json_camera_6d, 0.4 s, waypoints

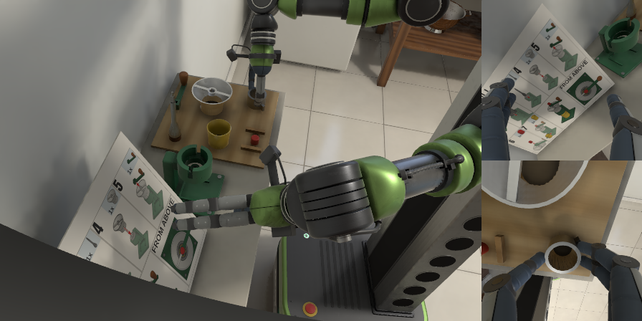R 42 -178 1113, -8 64 76, -5 -77 64, 45, tips 0 -31 146, 12 30 147, -12 31 147. L -40 82 651, -82 16 55, 56 5 83, 126, tips 0 75 145, 12 -74 147, -12 -74 147. Base. Camera 782, 7 -64 -77
{"right": {"position": [0.042, -0.178, 1.113], "rotation": [-0.996, -0.009, -0.092, -0.052, -0.767, 0.640], "gripper": 0.045, "thumb": [0.000, -0.031, 0.146], "index": [0.012, 0.030, 0.147], "middle": [-0.012, 0.031, 0.147]}, "left": {"position": [-0.040, 0.082, 0.651], "rotation": [-0.104, -0.986, 0.129, 0.561, 0.049, 0.826], "gripper": 0.126, "thumb": [0.000, 0.075, 0.145], "index": [0.012, -0.074, 0.147], "middle": [-0.012, -0.074, 0.147]}, "base": [0.000, 0.000, 0.000]}

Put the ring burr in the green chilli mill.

{"right": {"position": [0.042, -0.178, 1.108], "rotation": [-0.996, -0.008, -0.092, -0.053, -0.767, 0.640], "gripper": 0.027, "thumb": [0.000, -0.014, 0.141], "index": [0.012, 0.018, 0.144], "middle": [-0.012, 0.016, 0.143]}, "left": {"position": [-0.041, 0.082, 0.651], "rotation": [-0.103, -0.986, 0.129, 0.561, 0.050, 0.827], "gripper": 0.126, "thumb": [0.000, 0.075, 0.145], "index": [0.012, -0.074, 0.147], "middle": [-0.012, -0.074, 0.147]}, "base": [0.000, 0.000, 0.000]}
